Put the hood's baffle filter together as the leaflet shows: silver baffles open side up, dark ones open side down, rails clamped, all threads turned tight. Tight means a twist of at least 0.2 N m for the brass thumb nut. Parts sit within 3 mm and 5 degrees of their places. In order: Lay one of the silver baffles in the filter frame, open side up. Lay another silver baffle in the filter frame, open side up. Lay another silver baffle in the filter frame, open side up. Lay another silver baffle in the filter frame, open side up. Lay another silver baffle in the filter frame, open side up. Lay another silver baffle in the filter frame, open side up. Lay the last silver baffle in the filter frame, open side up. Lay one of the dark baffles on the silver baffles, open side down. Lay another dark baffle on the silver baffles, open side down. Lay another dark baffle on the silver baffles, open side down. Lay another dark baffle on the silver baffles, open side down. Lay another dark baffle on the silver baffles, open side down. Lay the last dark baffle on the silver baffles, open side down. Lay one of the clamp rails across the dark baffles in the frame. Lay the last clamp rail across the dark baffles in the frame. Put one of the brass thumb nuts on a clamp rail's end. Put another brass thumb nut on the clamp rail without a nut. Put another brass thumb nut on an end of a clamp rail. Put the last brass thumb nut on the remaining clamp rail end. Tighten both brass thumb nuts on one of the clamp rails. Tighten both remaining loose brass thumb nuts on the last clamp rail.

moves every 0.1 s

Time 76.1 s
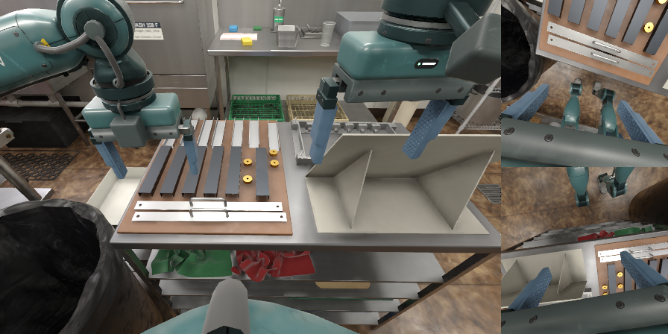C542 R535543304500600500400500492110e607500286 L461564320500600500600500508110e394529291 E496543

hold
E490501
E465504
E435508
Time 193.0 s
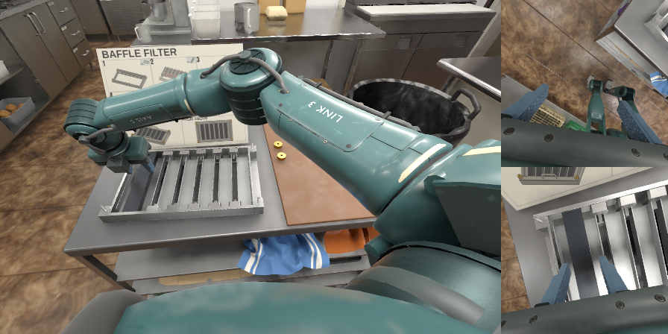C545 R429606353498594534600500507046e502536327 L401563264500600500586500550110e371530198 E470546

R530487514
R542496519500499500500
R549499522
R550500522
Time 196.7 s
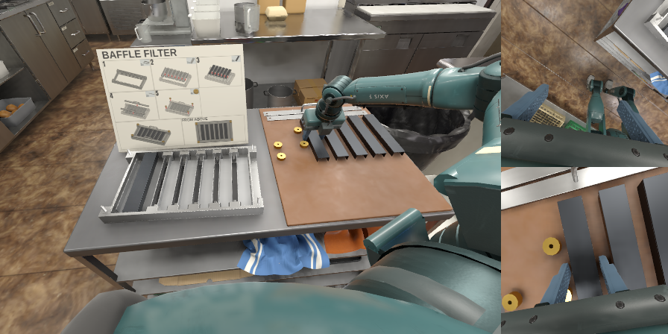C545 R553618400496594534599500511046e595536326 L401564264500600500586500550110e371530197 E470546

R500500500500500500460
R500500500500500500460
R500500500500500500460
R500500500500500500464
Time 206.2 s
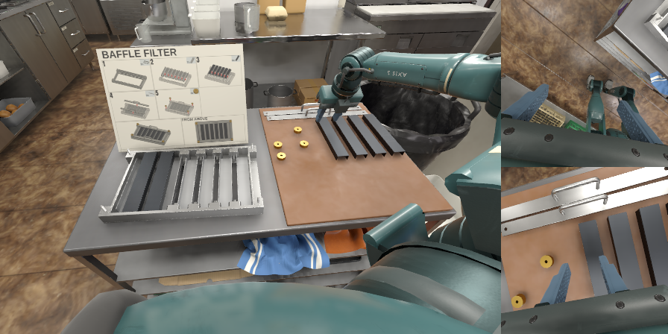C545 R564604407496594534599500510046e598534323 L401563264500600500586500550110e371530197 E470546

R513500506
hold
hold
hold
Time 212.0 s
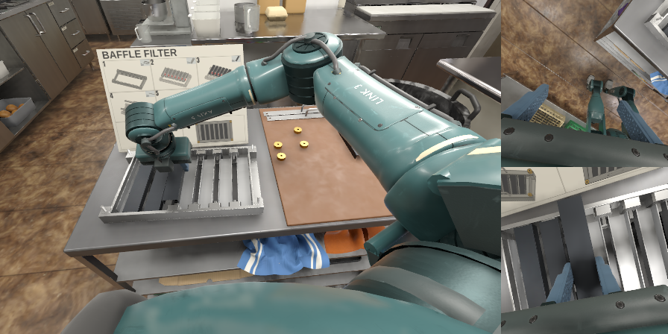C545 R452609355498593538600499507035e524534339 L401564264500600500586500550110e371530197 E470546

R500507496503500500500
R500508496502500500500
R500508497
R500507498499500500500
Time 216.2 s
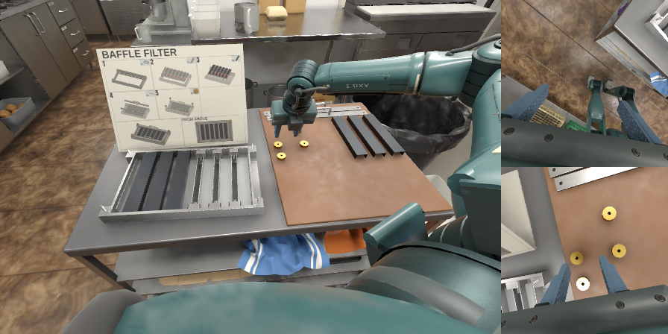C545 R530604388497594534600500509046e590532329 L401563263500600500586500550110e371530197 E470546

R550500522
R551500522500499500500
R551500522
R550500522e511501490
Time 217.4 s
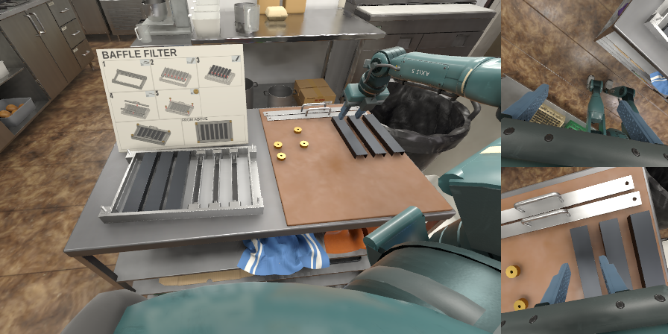C545 R582604410496594534599500511046e601536321 L401563264500600500586500550110e371530197 E470546

hold
hold
R500508491
R501518483
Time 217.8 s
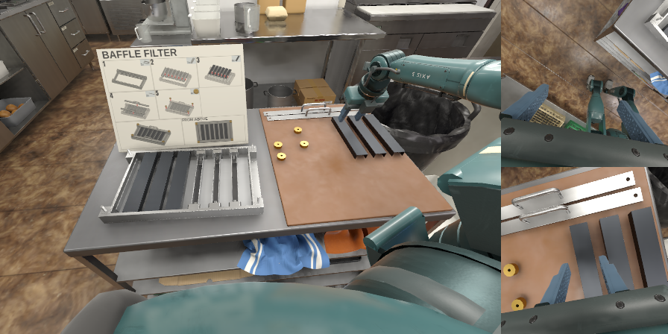C545 R582606408497594534599499511046e602536320 L401564264500600500586500550110e371530197 E470546

R502523482
R501523487
R501522493
R500519498
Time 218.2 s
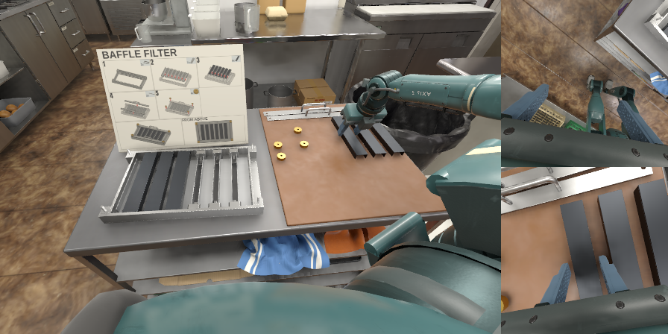C545 R582616403497594535599499511046e604538317 L401563264500600500586500550110e371530197 E470546

R500511500
R500504500
hold
R500500500499500500460
R500500500499500500460
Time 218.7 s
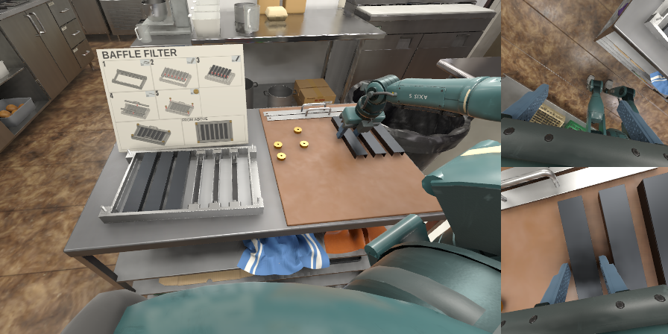C545 R582618403497594534599500511044e603538318 L401564264500600500586500550110e371530197 E470546

R500500500500500500460
R500500500500500500464
R500498500
R500488500
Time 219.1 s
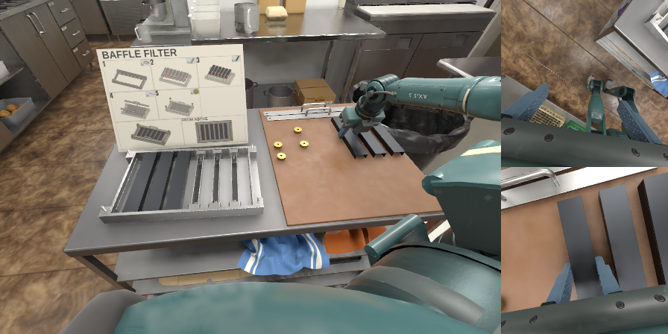C545 R582618403497594534599500511035e603538318 L401564264500600500586500550110e371530197 E470546

R500477500
R500473500
R500477500
R500487500
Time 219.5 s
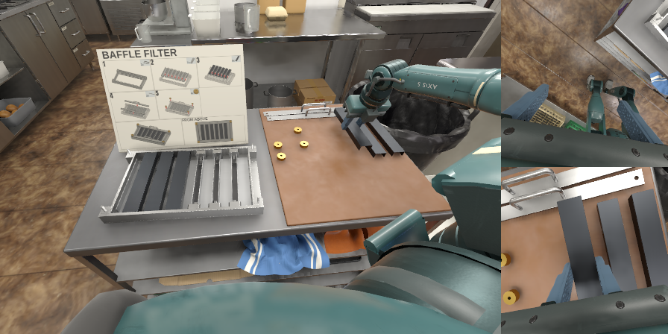C545 R582608403497594534599500511035e605537316 L401564264500600500586500550110e371530197 E470546

R500495500
hold
hold
R488496495
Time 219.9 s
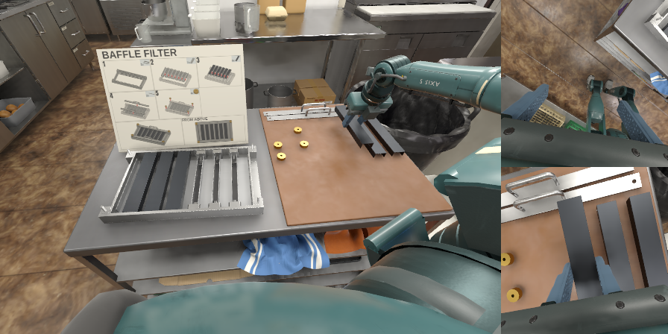C545 R582607403497594534599500511035e606537315 L401563264500600500586500550110e371530197 E470546

R475491490
R463490485
R455492482500501500500
R452496480e495495506
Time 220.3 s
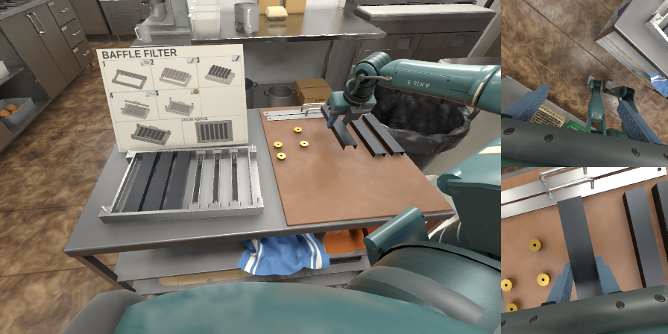C545 R565603396497594534600499510035e606536315 L401564264500600500586500550110e371530197 E470546

R451499480e491495509
R450500480e488495512 Le500499498
R451500480e486495513
R450499480500501501500
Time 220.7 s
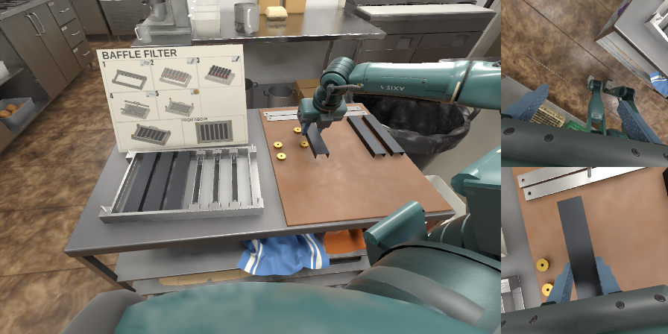C545 R543603387497594534600499510035e601534320 L401564263500600500586500550110e371529197 E470546

R450500481
R450500481
R450501481
R449500482
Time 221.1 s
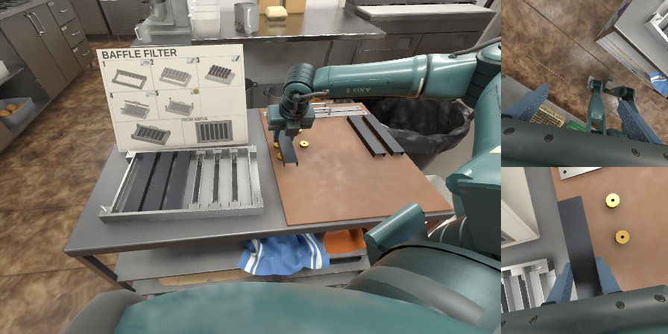C545 R521603379497594534600500509035e590533329 L401563264500600500586500550110e371530197 E470546

R449500483e463493521
R450500483500501500500e459493520
R449499484
R449500484
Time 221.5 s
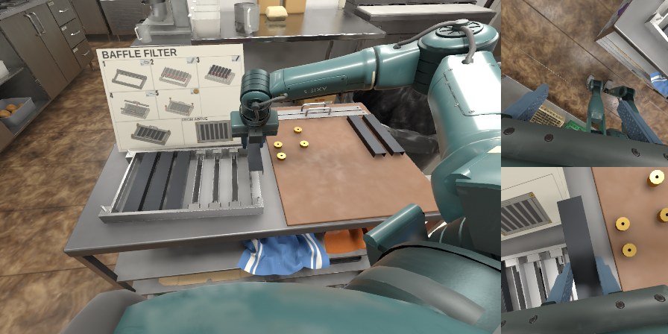C545 R499603372498594535600500508035e573530337 L401563264500600500586500550110e371529197 E470546

R449500484
R448500484
R449500484
R450500484500501500500e451499503
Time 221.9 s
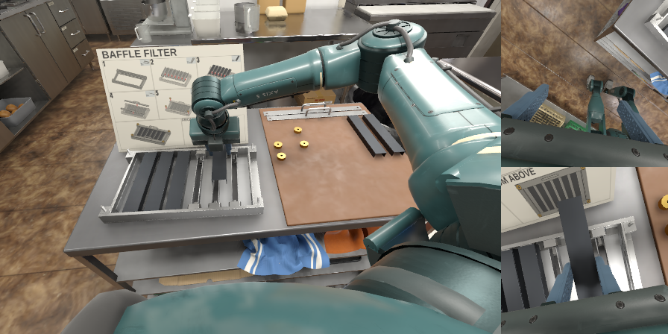C545 R477603365498594534600499508035e553531342 L401563264500600500586500550110e371529197 E470546

R454501485
R466507490
R479513494
R491510497
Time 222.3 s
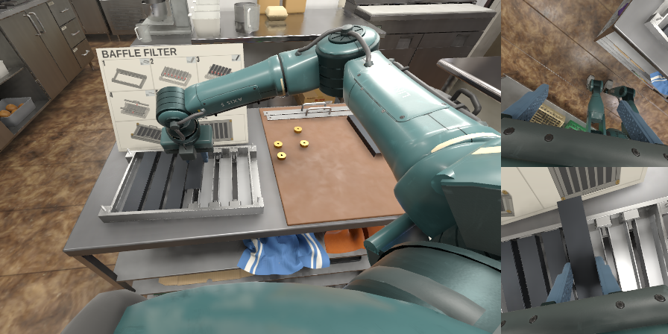C545 R464606361499594534600499507035e537533341 L401563264500600500586500550110e371529197 E470546

R498503499500500501500
hold
hold
R501501494501500500500
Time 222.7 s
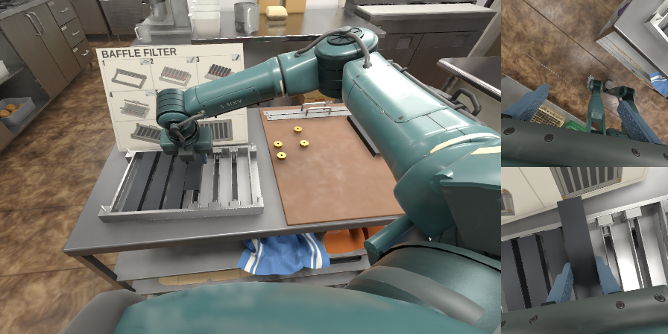C545 R464606361498594535600500507035e537533341 L401563264500600500586500550110e371529197 E470546

R501502488502500500500
R501504487502500500500
R501505489502500500500
R501507493503500500500
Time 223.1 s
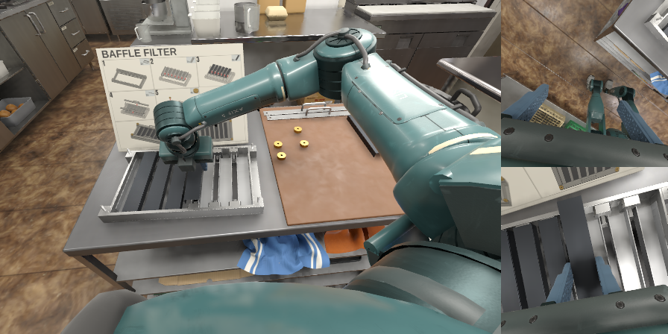C545 R464608356498593538600500507035e536534341 L401563264500600500586500550110e371529197 E470546

R500507496503500500500
R500507496
R500507497
R500507498499500500500
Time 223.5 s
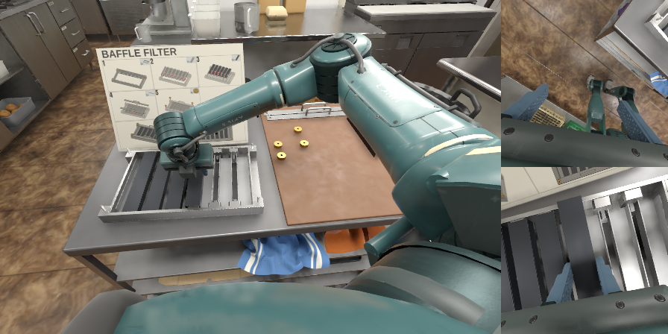C545 R464611354498592540600500507035e535535341 L401563263500600500586500550110e371529197 E470546

R500508499498500500500
R500508499497500500500
R500507500496500500500
R500506500497500499500
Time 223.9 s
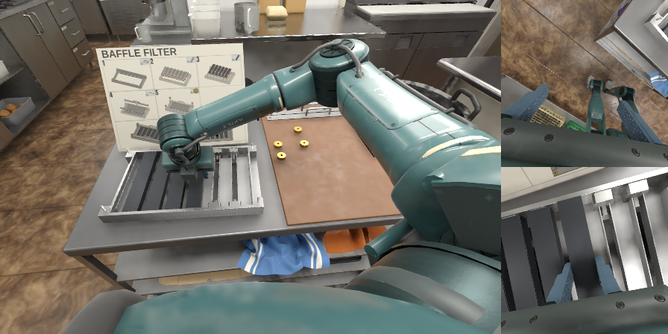C545 R464615354498594535600500507035e535537341 L401563263500600500586500550110e371529197 E470546

R500505500498500499500
R500503500499500500500
hold
hold
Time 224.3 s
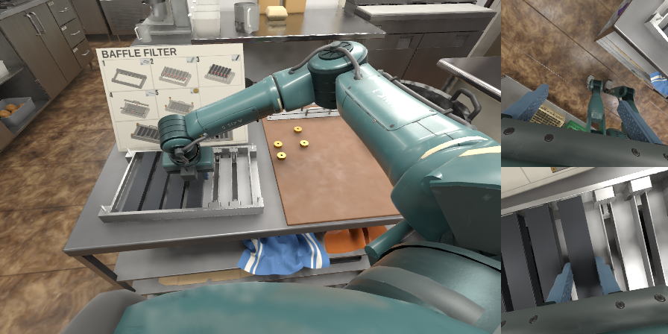C545 R464616355498594534600500507035e535538341 L401563264500600500586500550110e371529197 E470546

R500501500500500500510
R500501500500500500505
hold
hold
R500497500
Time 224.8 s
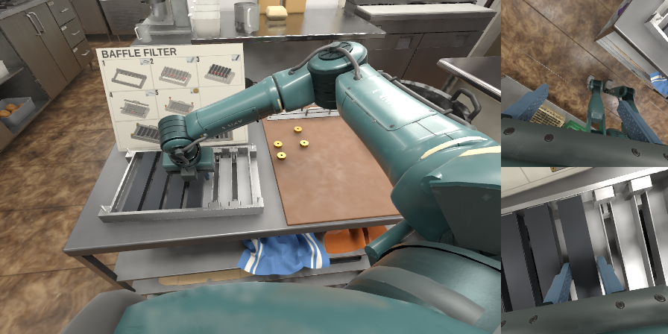C545 R464616354498594534600499507040e535538341 L401563264500600500586500550110e371529197 E470546

R500492500
R500486500
R500481500
R505478502500500500506e508486501
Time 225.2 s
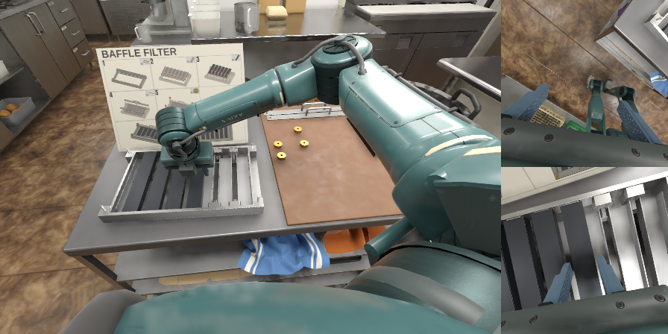C545 R464610354498594534600500507040e536535341 L401563264500600500586500550110e371529197 E470546

R513479506e515484501 Le500499501
R526484512
R540493517
R549497522500499500500
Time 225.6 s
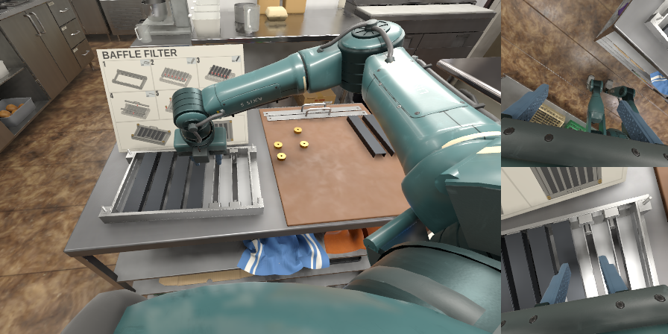C545 R475604359498594534600500507046e548531342 L401564263500600500586500550110e371530197 E470546

R552500523
R551500522
R551500522e544498489
R551500523
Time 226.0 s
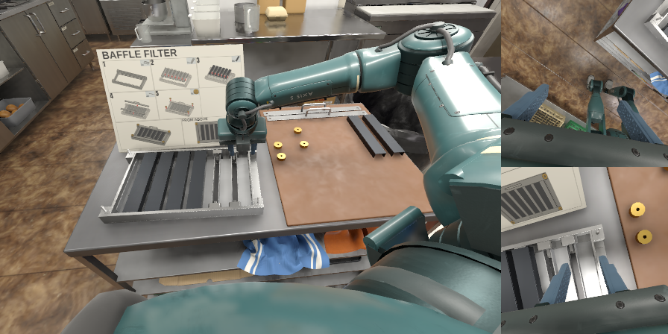C545 R498604369497594534600500508046e570531338 L401564263500600500586500550110e371530197 E470546

R551500523
R551500522
R551500523500499500500
R551500523
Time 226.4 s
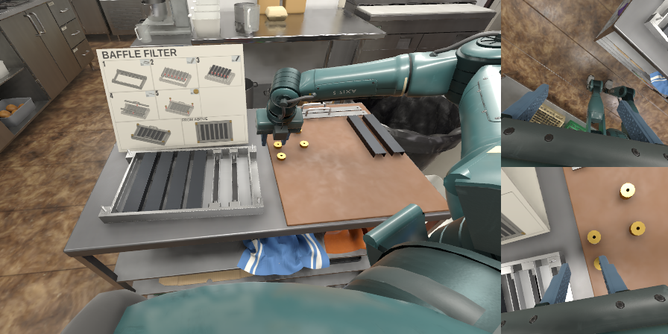C545 R520604379497594534600500509046e587533331 L401563264500600500586500550110e371530197 E470546

R551500522
R552500522500500499500e524500481
R552500522
R551499522
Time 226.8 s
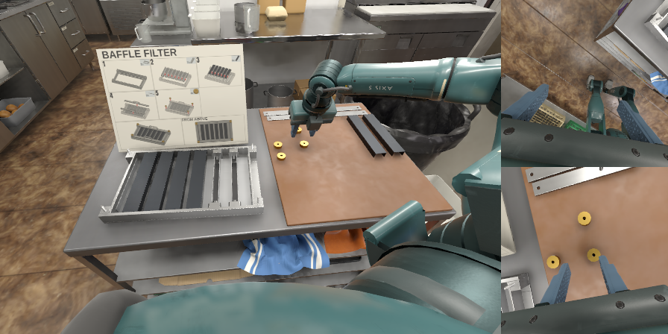C545 R542604388497594534600500509046e598534322 L401563263500600500586500550110e371530197 E470546

R551500522
R551500522500499500500
R551500522
R551500522
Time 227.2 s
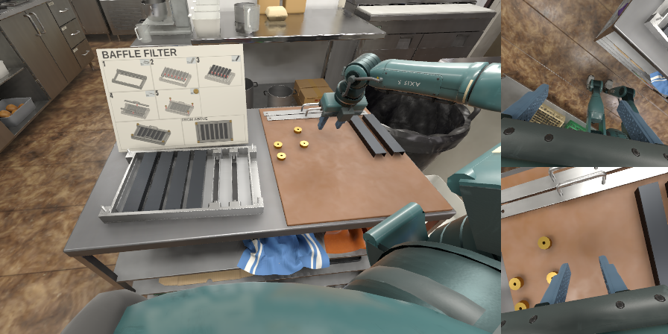C545 R565604398497594533600500510046e604535317 L401563264500600500586500550110e371530197 E470546

R550500522
R551500522
R550499522
R544499519
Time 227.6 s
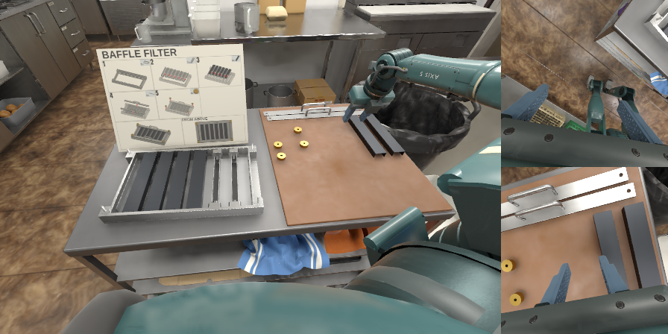C545 R587604408496594533600500510046e603536318 L401563264500600500586500550110e371530197 E470546

R533500514501499500500e493499508
R520500509e495498506
R508500504
hold
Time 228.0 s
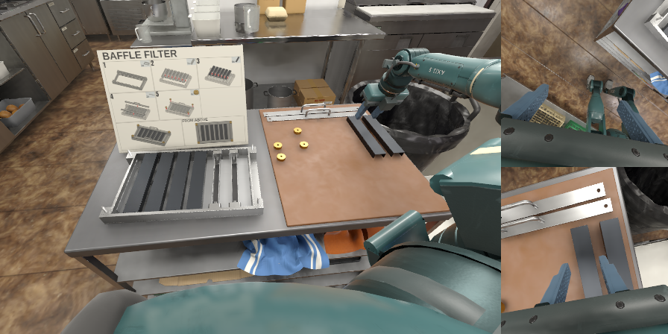C545 R597605412496594534599501511046e601537320 L401564264500600500586500550110e371530197 E470546

R500500500
hold
R501505495
R501513487
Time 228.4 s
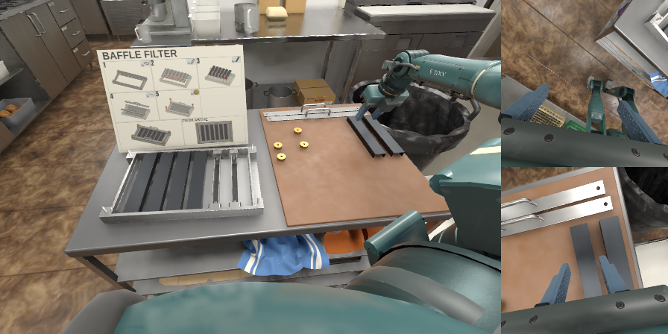C545 R597606410496594534599500511046e602537319 L401564263500600500586500550110e371530197 E470546

R502520483
R501523485
R500523490
R500521496
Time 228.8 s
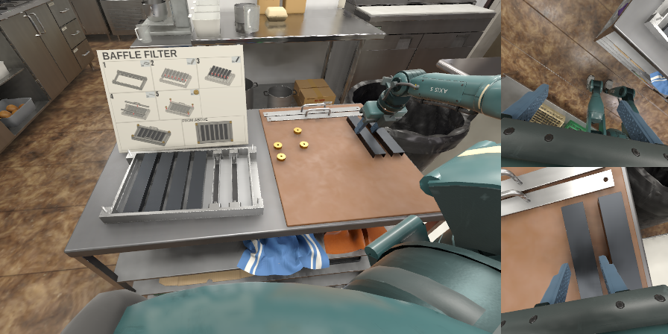C545 R597616405496594534599500511046e605538316 L401564264500600500586500550110e371530197 E470546

R500516499
R501507500500500499500
R500501500
hold
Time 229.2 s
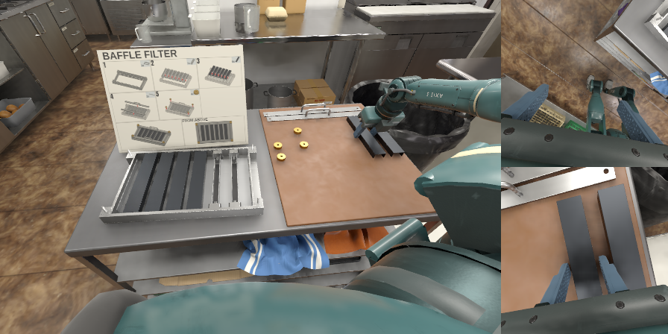C545 R597619405497594534599499511046e604539317 L401564264500600500586500550110e371530197 E470546

R499501500500500500460
R499501500500500500460
R501501500500500500460
hold
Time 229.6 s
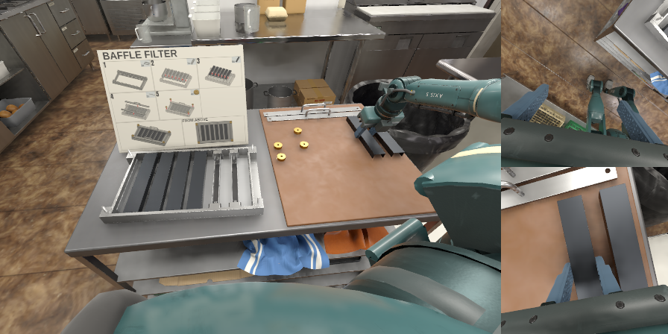C545 R597619405497594534599500511035e604539317 L401564264500600500586500550110e371530197 E470546

R501494500
R501482500
R500474501
R500474500
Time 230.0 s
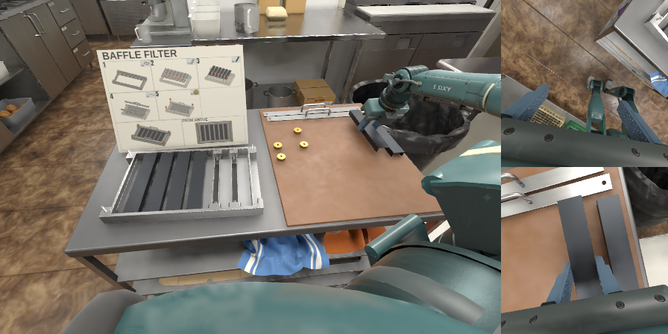C545 R597611405497594534599500511035e606538315 L401564264500600500586500550110e371530197 E470546

R500481500
hold
hold
hold
hold
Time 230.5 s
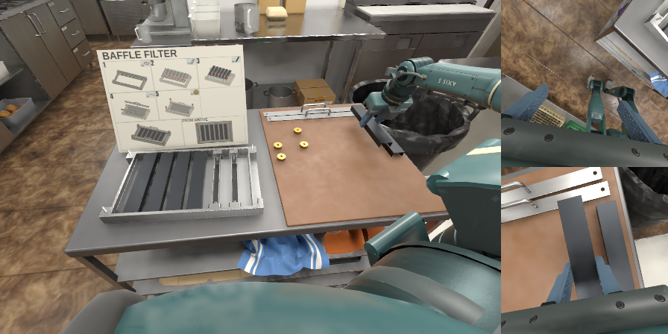C545 R597607405497594534599500511035e607537314 L401564264500600500586500550110e371530197 E470546

R487495496
R474490491
R462489486
R454492483
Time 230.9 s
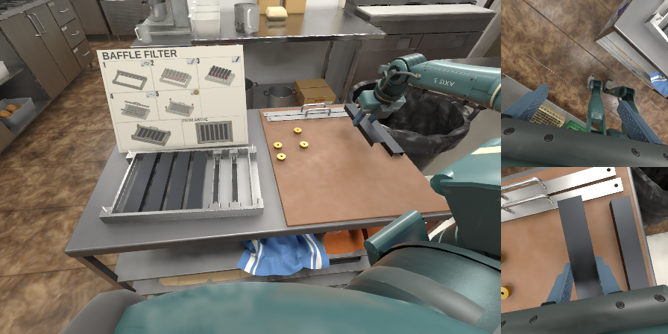C545 R587604401497594534599499511035e608537312 L401564264500600500586500550110e371530197 E470546

R449495482
R449498483499501501500
R449500483
R449501482
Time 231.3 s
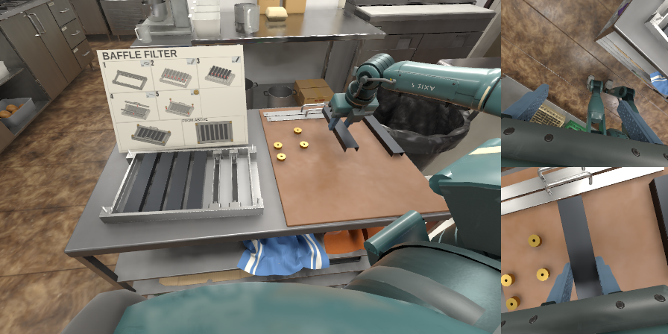C545 R565603393497594534600500510035e607537314 L401564264500600500586500550110e371530197 E470546

R449500482500500500500e488495514 Le501500500
R449500482e483493517
R448499482500501500500
R449501481
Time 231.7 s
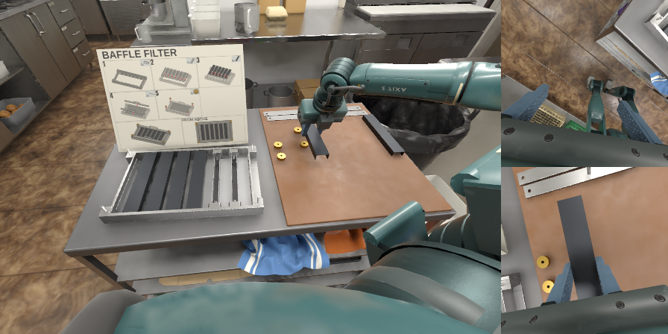C545 R543603386498594534600499509035e601534321 L401564263500600500586500550110e371530197 E470546

R448500481
R448500482
R449500482e468495522
R449500481e463494522
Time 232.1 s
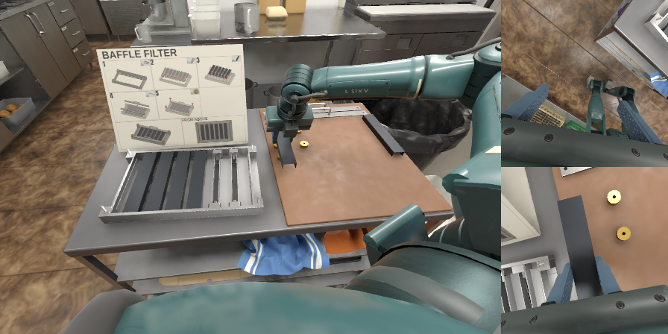C545 R521603378498594534600499508035e588533330 L401564264500600500586500550110e371530197 E470546

R448499481e462494520
R449500481500501500500
R449500482
R449500482
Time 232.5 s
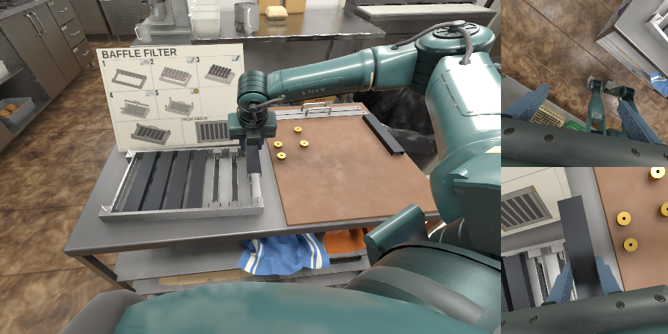C545 R498602369499594534600499507035e570531338 L401563264500600500586500550110e371530197 E470546

R449500482500500501500
R453502482e456499507
R464508487
R479512493
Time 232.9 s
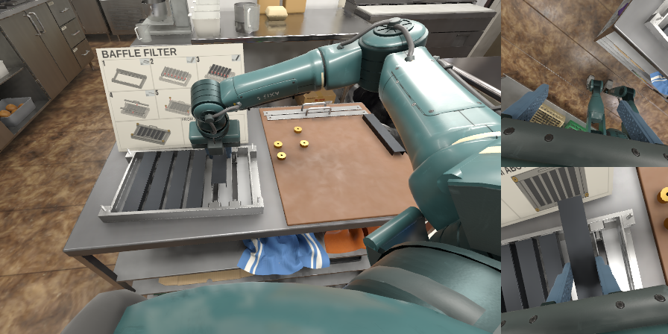C545 R479604363498594534600499507035e551531342 L401563264500600500586500550110e371530198 E470546

R491509497
hold
R500500500
hold
R500500499
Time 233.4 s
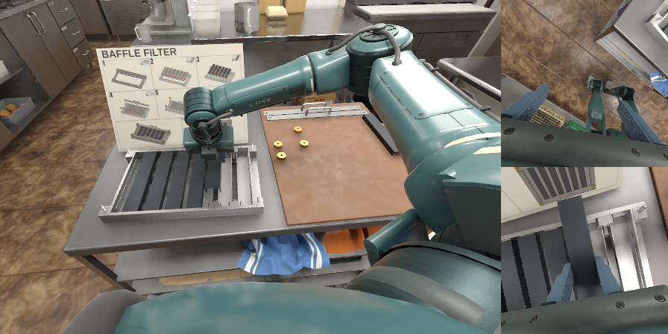C545 R476606362498594534600500507035e549533342 L401563264500600500586500550110e371530198 E470546

R501501494501500500500
R501503488502500500500
R501505487502500500500
R501505489502500500500
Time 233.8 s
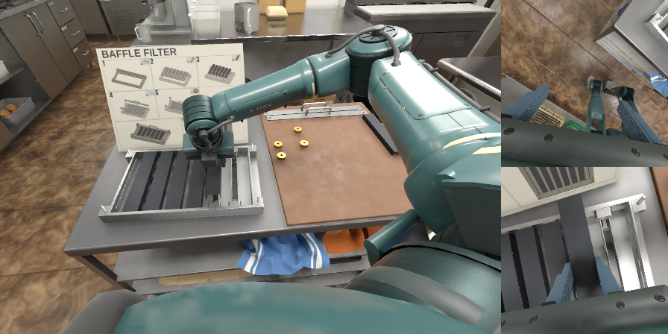C545 R477607358498593536600500507035e549533342 L401563264500600500586500550110e371530198 E470546

R501506494503500500500
R500508496503500500500
R500508496502500500500
R500507496
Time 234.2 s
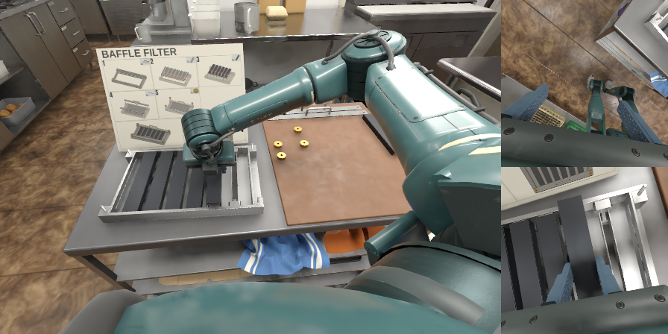C545 R477611355498592540600499507035e548535342 L401563263500600500586500550110e371530197 E470546

R500507498499500500500
R500508500497500500500
R500508500496500500500
R500507501497500500500
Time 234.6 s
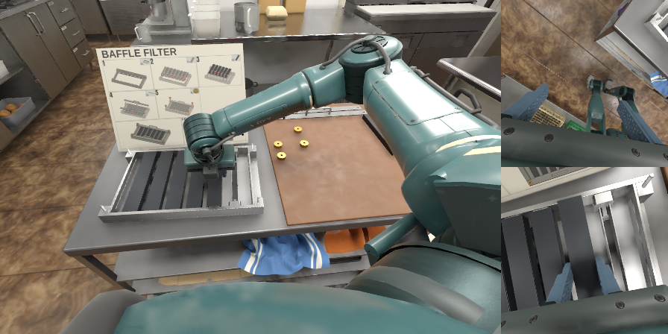C545 R477614355498593536600500507035e548536342 L401563263500600500586500550110e371530197 E470546

R500506501498500500500
R500504500498500500500
R500502500
hold
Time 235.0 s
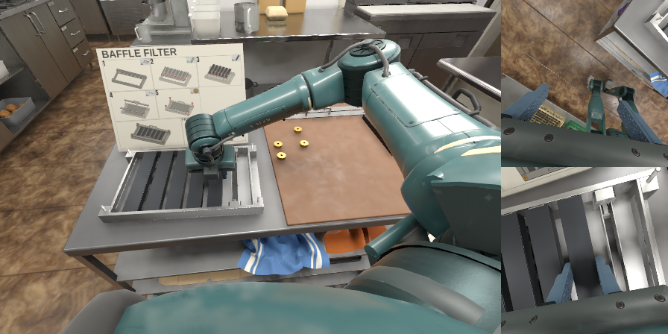C545 R477616355498594534600500507035e548537342 L401563264500600500586500550110e371530198 E470546

hold
R500502500499500500510
R500502500499500500505
hold
R500500500500500500500
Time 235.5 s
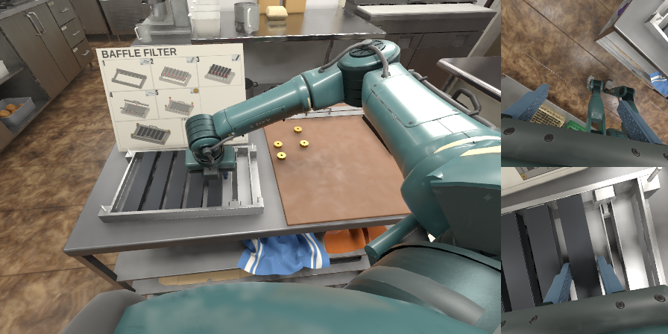C545 R477616355498594534600500507040e548538342 L401563263500600500586500550110e371530197 E470546

R500497500
R500492500
R500486500
R500481500
